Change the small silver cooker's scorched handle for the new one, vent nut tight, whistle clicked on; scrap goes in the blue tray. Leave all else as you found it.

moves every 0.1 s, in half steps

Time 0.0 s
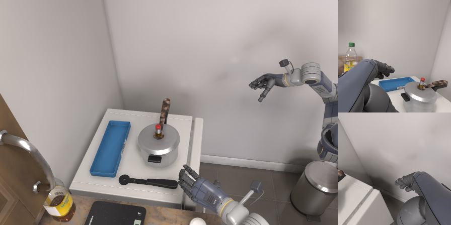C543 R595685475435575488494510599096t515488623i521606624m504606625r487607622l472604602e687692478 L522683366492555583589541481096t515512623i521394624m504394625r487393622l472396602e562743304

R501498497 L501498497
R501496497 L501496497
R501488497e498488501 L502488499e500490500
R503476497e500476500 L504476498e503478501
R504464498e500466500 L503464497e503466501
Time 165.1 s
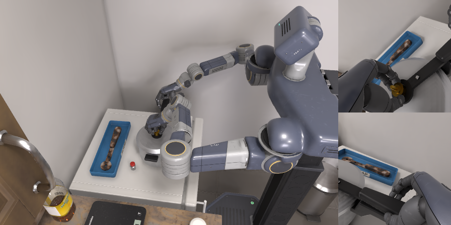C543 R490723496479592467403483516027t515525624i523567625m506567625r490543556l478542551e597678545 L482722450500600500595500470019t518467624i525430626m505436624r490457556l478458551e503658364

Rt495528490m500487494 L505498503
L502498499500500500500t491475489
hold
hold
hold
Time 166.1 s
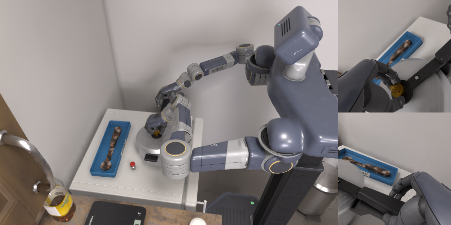C543 R490723496479592467403483515033t516522624i523570625m506569625r490543556l478542551e597677545 L482721451500600500595500469025t517469624i525428626m504432625r490457556l478458551e503658364

Rt499495500i500506500m500506500r500499501l500499501 Lt500509500i500494500m501495500r500501501l500501501
R501498498t499495500m500506500r500499502 L504500501500502500500t499514501i499491500m501489500r500501502
Ri501504500r500498506l500499504 Lt498512500i499495499m502488499r500502506l501502505
Rt500499500r500499504l501499503 Li499500500m501494500r500501504l501501504
Rr500499506l501499506 Lt499503500m501500500
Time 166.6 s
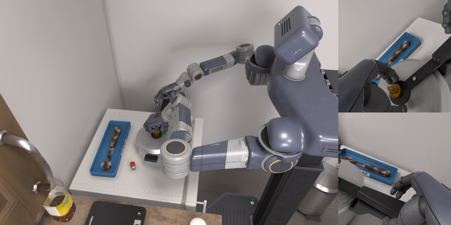C543 R490723497479592467403483515044t515517624i524576625m507576625r490541561l478540554e597677545 L483721452500600500595500468049t516483624i524421625m506419625r490459561l479460555e503658365

Rr500499505 L501498496r500499504l501501503
Rr500499503l500499504 Lm500502500
Rr500500502l500500502
Rr500500501 Lr500500502l500500502
L501492498r500501501
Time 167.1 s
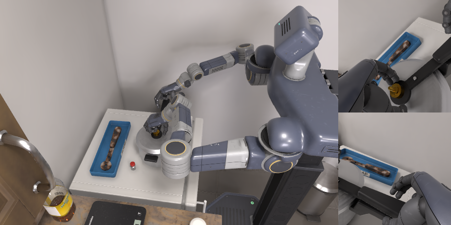C543 R490723496479592467403483515044t515517624i524576625m507576625r490540566l478539559e597677545 L483721451500600500595500468048t515485625i524422626m506421625r490459565l479461558e503658364

L501472498
L499456496500502500500r500501501
L495454491500510500500
L483460484500518500500e504476465
L462476472500528500500
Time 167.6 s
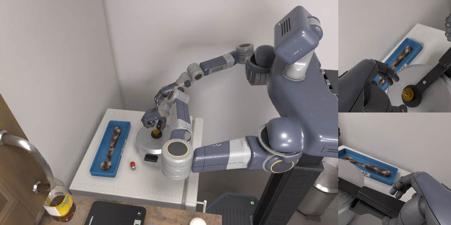C543 R490723496479592467403483515044t515517624i524576625m507576625r490540566l478539560e597677545 L480711449500600500591500459048t515485625i524422626m506422625r490460566l479461559e503653360

L446494460500534500500
L438512452502536499500
L435528451502538499500
L435544451500538500500
L438558454501536502500e512544469
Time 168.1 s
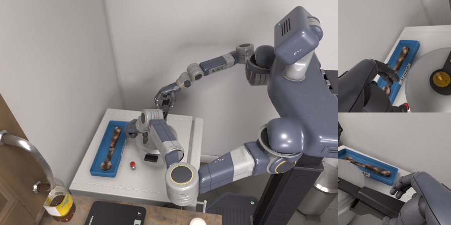C543 R490723496479592467403483515044t515517624i524576625m507576625r490540566l478539560e597677545 L463717438500600500574500432048t515485625i524422626m506422625r490460566l479461559e507660345

L446576460501534502500e509554487
L457586469499528502500e508564500
L473590479501522502500e507564510
L485582486500516500500
L495560491498510501500
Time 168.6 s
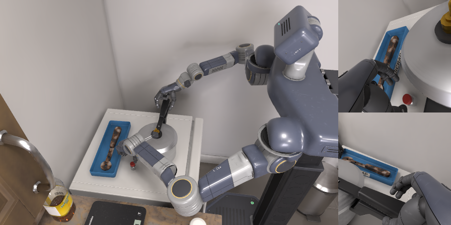C543 R490723496479592467403483515044t515517624i524576625m507576625r490540566l478539560e597677545 L452741430501600500555500416048t515485625i524422626m506422625r490460566l479461559e509675344

L499538496499506502500
hold
hold
hold
hold
hold
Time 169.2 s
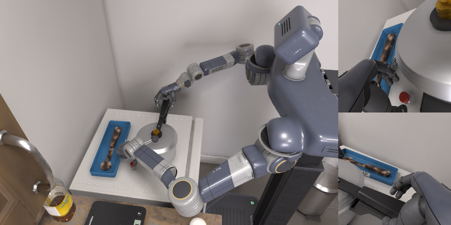C543 R490723496479592467403483515044t515517624i524576625m507576625r490540566l478539560e597677545 L452745430500600500553500415048t515485625i524422626m506422625r490460566l479461559e510679345

L503516495
L504534493
L503540495
L503538497
L503534497
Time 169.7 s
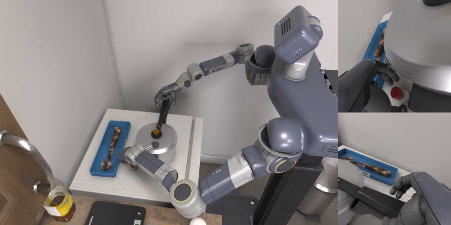C543 R490723496479592467403483515044t515517624i524576625m507576625r490540566l478539560e597677545 L452754429500600500553500415048t515485625i524422626m506422625r490460566l479461559e511684346

L501526498
L502514499
hold
hold
Lt500496500i500505500m500504501
Lt500495500i500506500
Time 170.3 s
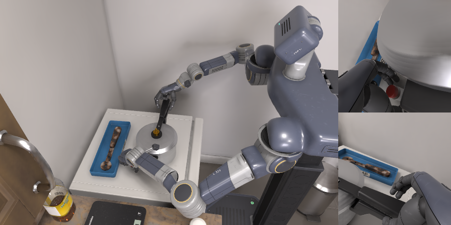C543 R490723496479592467403483515044t515517624i524576625m507576625r490540566l478539560e597677545 L452757429500600500553500415043t516483625i524425626m506424626r490460566l479461559e512686347

L501500498t499495500i500506500m500505500
Lt499495500i500507500m500506500
Lt500495500i500507500m500506500
Lt500495500i500507500m500506500
Lt500495500i499507500m500506500
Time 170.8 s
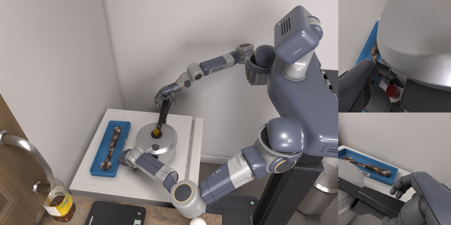C543 R490723496479592467403483515044t515517624i524576625m507576625r490540566l478539560e597677545 L452757429500600500553500415028t515476625i524435626m506432626r490460566l479461559e512686347

Lt500495500i499507500m500506500
Lt500495500m500506500
Lt500499499i500501499m500506499
Lm500506499
Lt501491498i499507498m500503498r500500499
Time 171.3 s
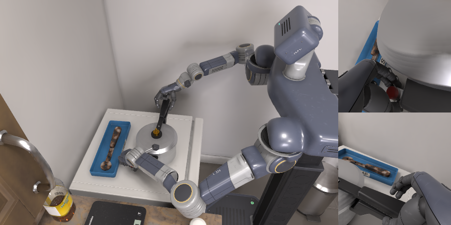C543 R490723496479592467403483515044t515517624i524576625m507576625r490540566l478539560e597677545 L452757429500600500553500415020t515474625i524439626m506439626r490460566l479461559e512686347

Lt501484497i499509498m500504498r500500497l500500498
Lm500503498l501500497
Lt501485496i499508498m500505498r500500497
Lr500500497l501500497
Lt502486496i498509497r500500497
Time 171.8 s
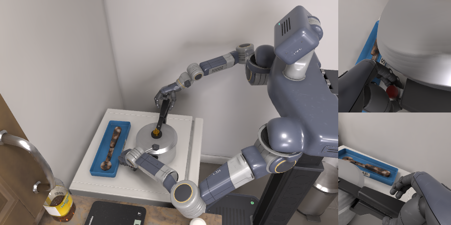C543 R490723496479592467403483515044t515517624i524576625m507576625r490540566l478539560e597677545 L452757429500600500553500415017t514472624i525440626m506439625r491460562l480461556e512686347

Lr500500497l500500498
Lr500500497l500500498
hold
Lr499499498l500499498
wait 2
L504472499t503484496i498509497m499507497r500499499l500499499
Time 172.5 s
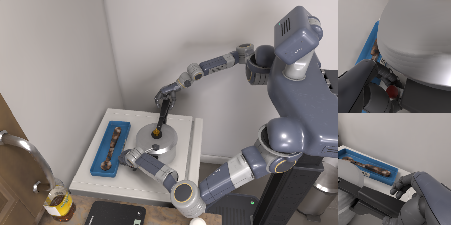C543 R490723496479592467403483515044t515517624i524576625m507576625r490540566l478539560e597677545 L452757429500600500553500415017t514472624i524441626m506439625r490459558l479460552e512686347

L504442501
L504414501502496499500t503483495i498510496r500499499l500499499
L509400502500494500500t502482495i498511496m500507497r500499499l500499499
L511394503500494500500t502481494m500508497e485442484
L515396508500492500500r500498499
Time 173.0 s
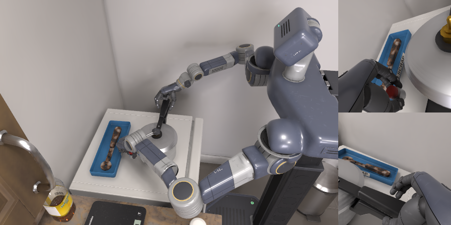C543 R490723496479592467403483515044t515517624i524576625m507576625r490540566l478539560e597678545 L453734430499600500556501417017t515472624i525441626m506439625r490458556l478458551e509675342

L521398515499488498500
L529398520500486500500i497511496e491438505
L542410529500482500500e492434509
L555424538500476500500
L567448549501470498500
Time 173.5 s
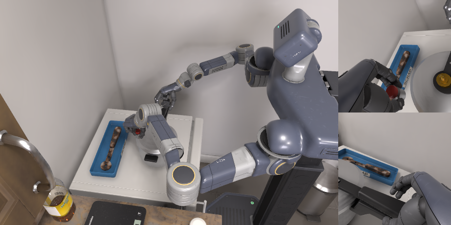C543 R490723496479592467403483515044t515517624i524576625m507576625r490540566l478539560e597678545 L465707439499600500571500430016t515471624i524441626m506439625r490457556l478458551e507658343

L575474557501466498500
L572500553500466500500
L562516546500470500500e487490560
L543516531502478499500e492494548
L523512514502484499500
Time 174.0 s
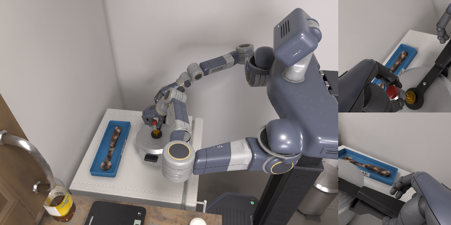C543 R490723497479592467403483515044t515517624i524576625m507576625r490540566l478539560e597678545 L480709451500600500587500451016t515471624i524441626m506439625r490457556l478458551e504652357

L511506503
hold
L501498498500500500500
L501498498
hold
L502504499
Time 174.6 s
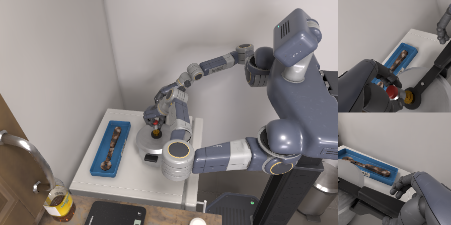C543 R490723496479592467403483515044t515517624i524576625m507576625r490540566l478539560e597678545 L481709451500600500588500453016t515471624i524441626m506439625r490457556l478458551e504652359

L502508499
L502510499
L501510498
L501508498
L501508498
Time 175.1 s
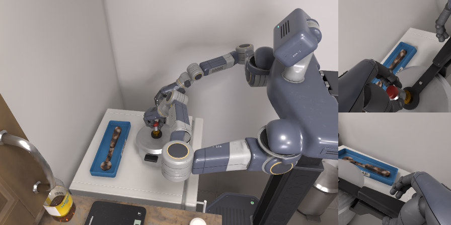C543 R490723496479592467403483515044t515517624i524576625m507576625r490540566l478539560e597678545 L481712452500600500588500453016t515471624i524441626m506439625r490457556l478458551e503654359

L503510497
L503510497
L501508498t501482495i498512496m500507497
L501508498
hold
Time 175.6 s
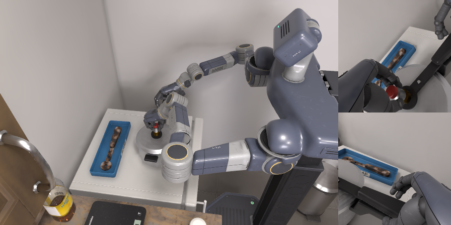C543 R490723496479592467403483515044t515517624i524576625m507576625r490540566l478539560e597678545 L481715452500600501588500453016t514471624i525441626m506439625r490457556l478458551e503656360

hold
hold
hold
hold
L503498495
L502498493
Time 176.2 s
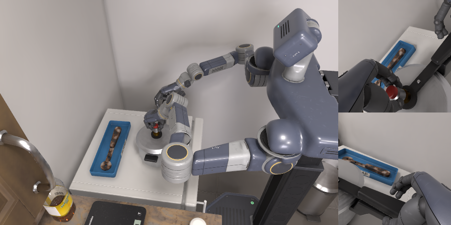C543 R490723496479592467403483515044t515517624i524576625m507576625r490540566l478539560e597678545 L481715452500600501588501453016t514471624i525441626m506439626r490457556l478458551e503656359

Lt503482495i497513495
hold
hold
Lt502487497i497509497m500505498
Lt500496499i499503499m500502499
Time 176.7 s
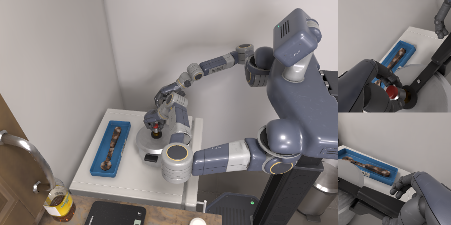C543 R490723496479592467403483515044t515517624i524576625m507576625r490540566l478539560e597678545 L481715451500600501588501453017t515472625i524440626m506439626r490457556l478458551e503656359

Lt500501500i500499500m500499500
Lt499502500i500498500m500498500
Lt499503500i500497500m500497500
Lt500504500i500496500m500495500
Lt500506500i500489499m500492500r500501502l500501501
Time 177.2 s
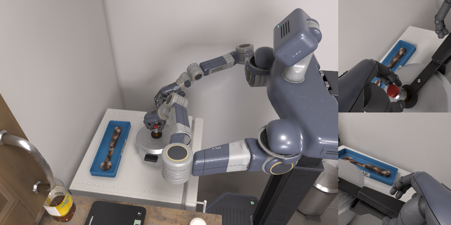C543 R490723496479592467403483515044t515517624i524576625m507576625r490540566l478539560e597678545 L481715451500600501588500453027t515476625i525435626m506433626r490457556l478458551e503656359

L502498499t500503500i499491499r500502506l500502505
Li499495500r500502504l500501504
Li499500500r500502506l501501506
Lr500501505
Lr500501505l501501504
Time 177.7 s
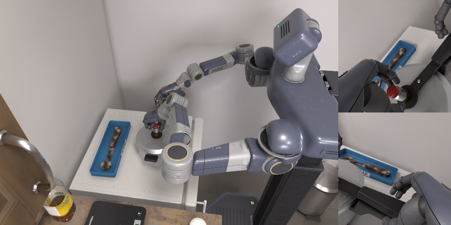C543 R490723496479592467403483515044t515517624i524576625m507576625r490540566l478539560e597678545 L481715451500600500588500453035t515478625i524428626m506428626r490460564l479461558e503656359

L501496498t500494500i500506500m501506500
L501484498e501488502
L501472498t500494500i500506500m500506500e501480504
L503466497t500495500i500506500m500506500
L503466497t500495500i500506500m500506500
